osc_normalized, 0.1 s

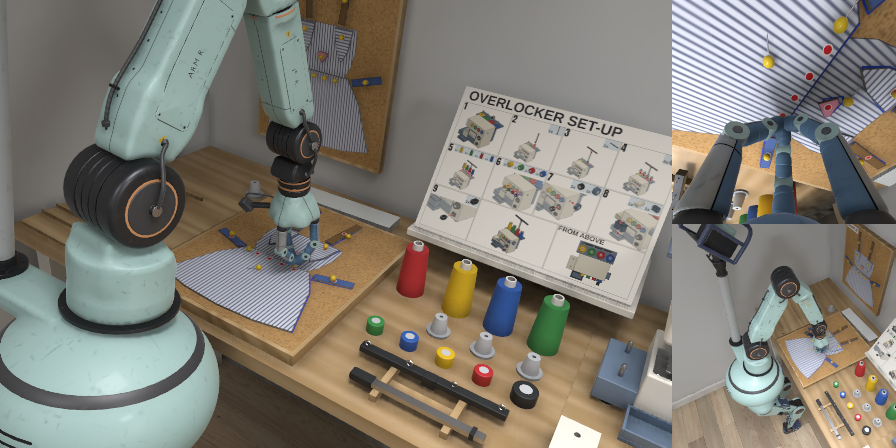R 314 -61 31, 6 -3 -100, 100 -3 6, 0, tips 0 -7 145, 6 3 145, -6 3 146. Base. Camera -525 -574 668, 78 40 -49, 50 -86 9

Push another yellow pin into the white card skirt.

[0.001, -0.001, -0.013, 0.000, 0.000, 0.000, 1.00, 0.000, 0.000, 0.000, 0.000, 0.000, 0.000, 0.000, 0.000, 0.000, 0.000, 0.000, 0.000]
